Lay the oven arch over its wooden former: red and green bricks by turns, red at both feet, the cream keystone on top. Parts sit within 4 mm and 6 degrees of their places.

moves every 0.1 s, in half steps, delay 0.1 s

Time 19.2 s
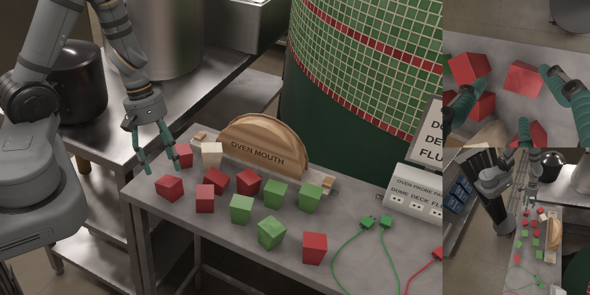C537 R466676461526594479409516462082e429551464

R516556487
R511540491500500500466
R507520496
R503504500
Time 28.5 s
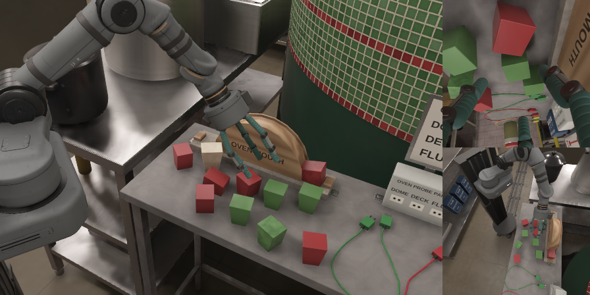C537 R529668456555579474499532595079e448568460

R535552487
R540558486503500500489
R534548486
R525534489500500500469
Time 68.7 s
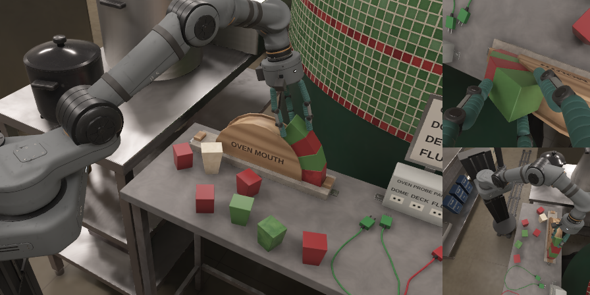C537 R554654481530594482416517448071e485574460

R484462501
R473442496507502499500
R466436483514504497500
R462452459525506497500e442412439
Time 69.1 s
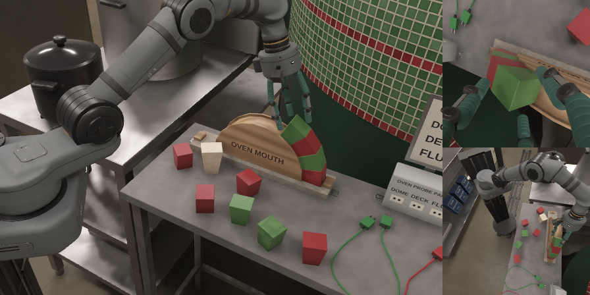C537 R551647481530594484416518448073e482568458

R460478438538510501507e442416417
R459510425545516511500
R462540417547518524500
R470566422544518541500
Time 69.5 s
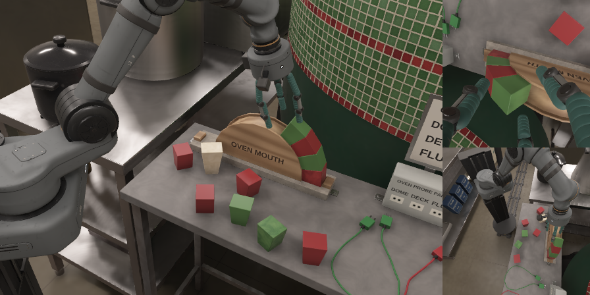C537 R542641469529595507413529461077e471550441

R474582438541516552500
R476584459536512561500
R476578470530508564500
R477570477521506558500
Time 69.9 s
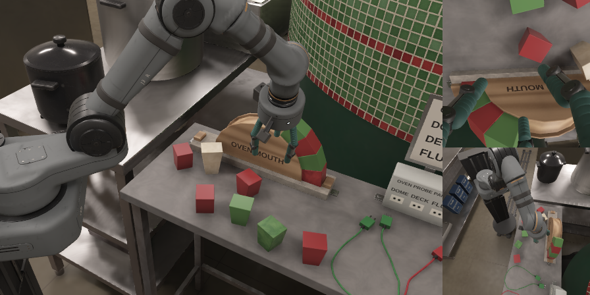C537 R536657455498594534402506479080e488556422

R479562482516504549500
R482554490509502531500
R486544494503500514500
R490524499
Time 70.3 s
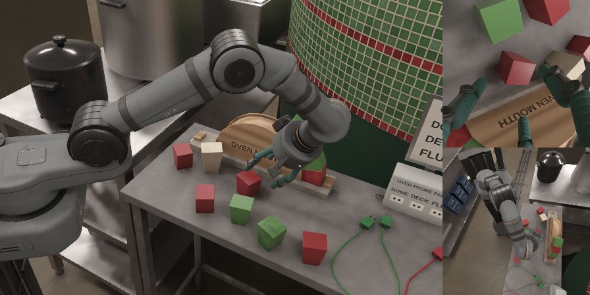C537 R531671451467583545405473481080e507575414

R497508500500500500500
hold
hold
R492520511500502500500
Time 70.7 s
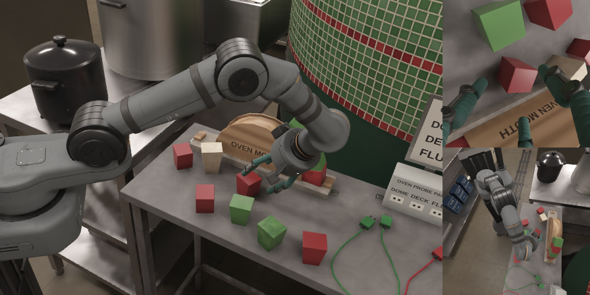C537 R530674451466582546406471481080e508578414

R483540523
R477556531
R476558533500500500488
R479550527
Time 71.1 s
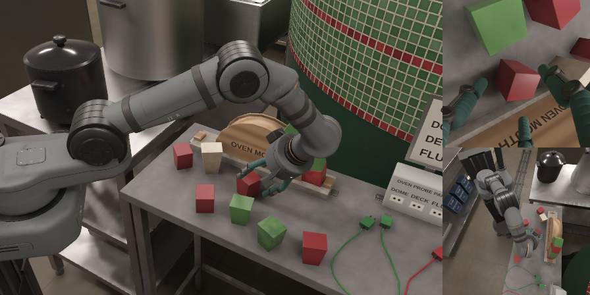C537 R527681456466582546406471482080e509581417

R486534517499502499468
R493516510
hold
hold
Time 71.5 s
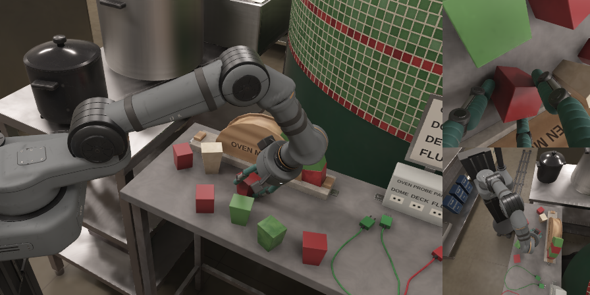C537 R524689460466582546406471482058e510585421

R500496500
R500490500
R500482500
R499474499
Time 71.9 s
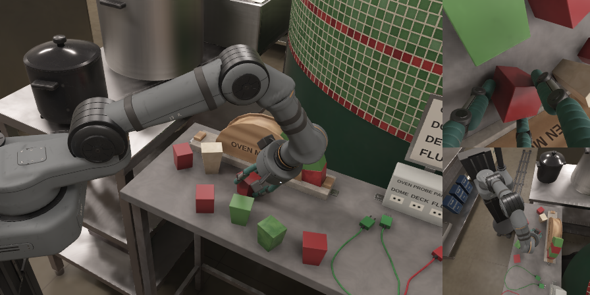C537 R524689460466582546406471483058e509584421

R500468500
R500478500
hold
hold
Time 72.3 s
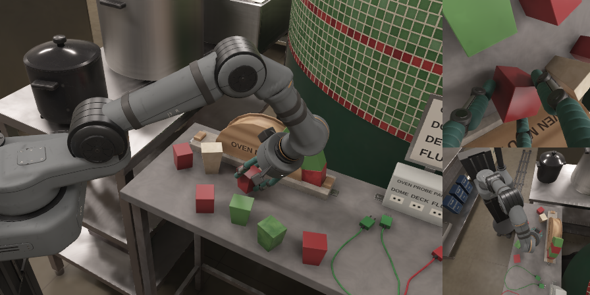C537 R524683460466582546406471483058e508580421

R501478501496510499500
R503456503490522499500
R504448504483538497500
R506452506479552496500
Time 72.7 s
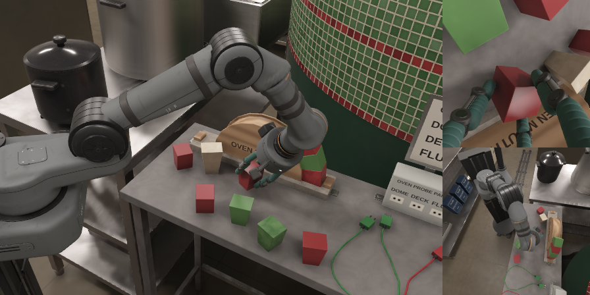C537 R524679460471584545405472491058e504574421

R507452510477562497500
R509452511479568499500
R511452511482570499500
R510450513484570499500
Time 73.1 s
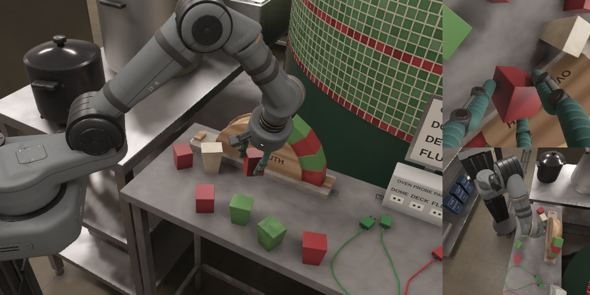C537 R526668462493592539411477539058e490559426

R510450516489570500500
R511452517492572500500
R513454518493574501500
R514452520494574500500
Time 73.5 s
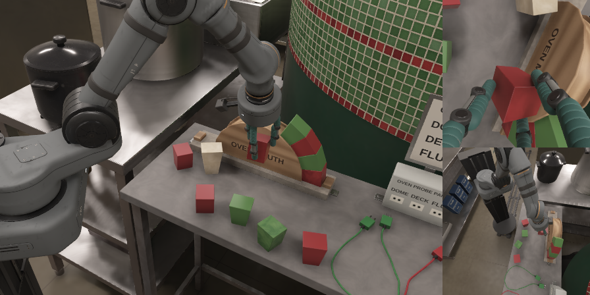C537 R529658465513595529444483581058e475550432

R514452523497574500500
R513454524499574499500
R513458527499574499500
R513460530500574500500
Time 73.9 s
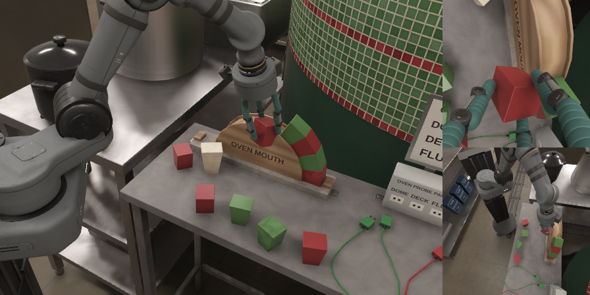C537 R532647470525595515495485599058e464548440

R516466532500574500500
R519472538500572497500
R523484542500572497500
R523494542501570496500
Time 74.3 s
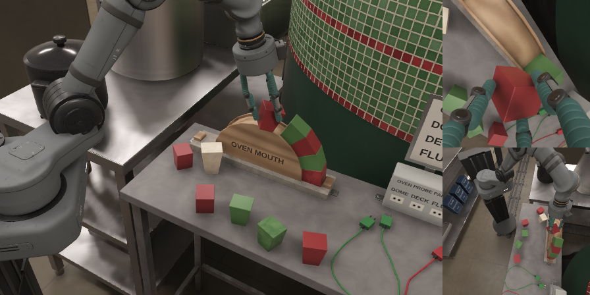C537 R535640477530595499548486587058e463552451

R526508537501560496500
R526518531500546497500
R526528520500528497500
R523532511500514497500
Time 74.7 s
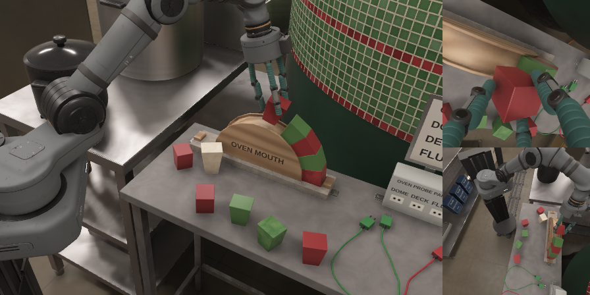C537 R540641485528595485581485557058e471565462

R511520503
hold
hold
hold
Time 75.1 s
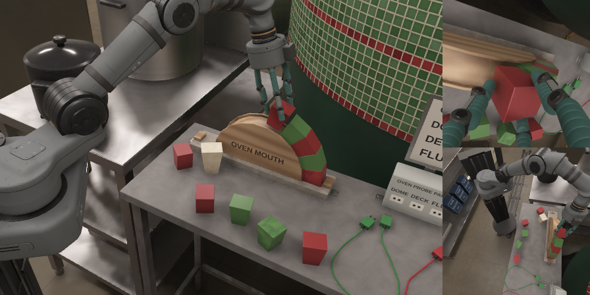C537 R543646486528594483584484552058e474569465

R501500501
R504504501
R504506501
R503508500
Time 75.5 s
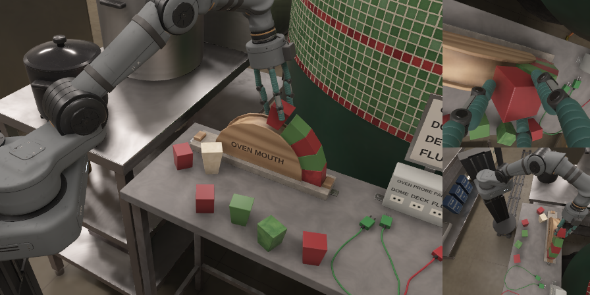C537 R543646486528594483584484552058e474570465

R501508501
R500508500
R500508500
R501508499
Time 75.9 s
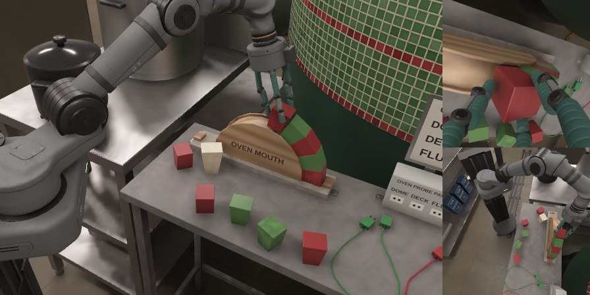C537 R544648487528594483584484552058e475571465

R501508499
R501510499
R500508500
R500504500
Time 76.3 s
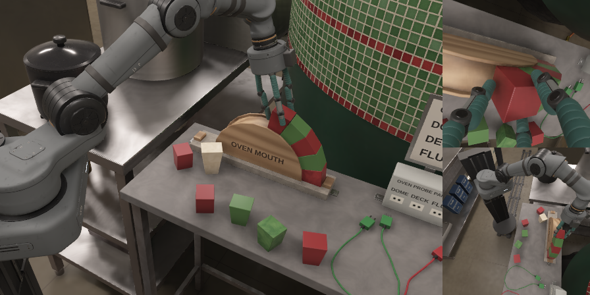C537 R544650486528594483584484552058e475572465

hold
hold
R499502501500500500516
hold
R499500501
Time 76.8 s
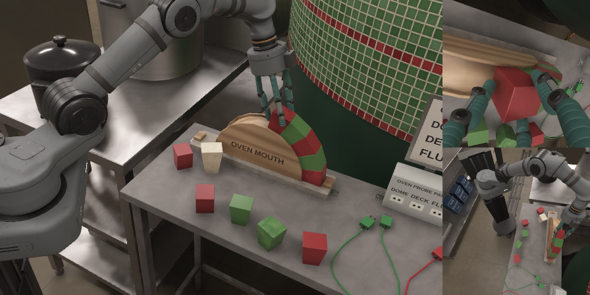C537 R544650486528594483584484552059e475572465

R499494499
R493480501
R486464503
R472450497
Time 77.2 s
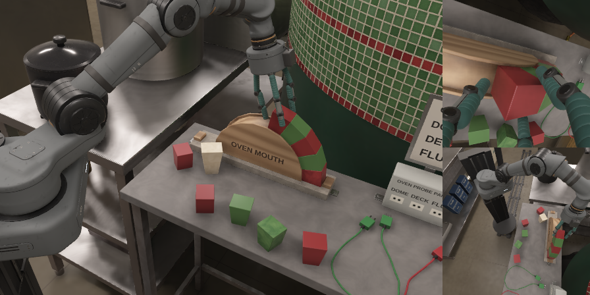C537 R544649487528594483584484552074e474571465

R453448485
R433454468
R421462452e419438471
R419474445499502501500e419444468
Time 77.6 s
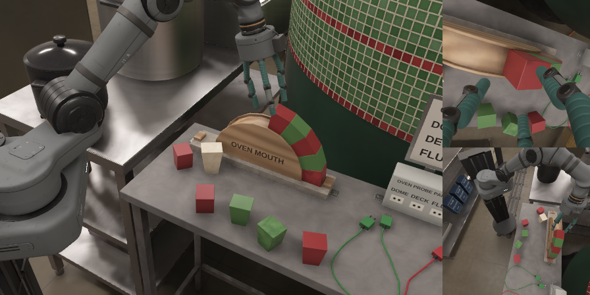C537 R534638483529594484584483552074e465560462

R425486448
R443494458
R462498468
R482500482
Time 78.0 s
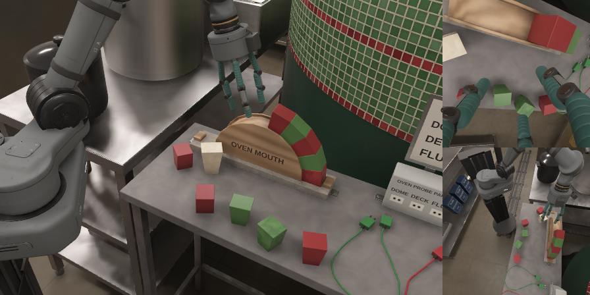C537 R518634473529594484584483552074e449549455

hold
hold
hold
R500500500 B499501501
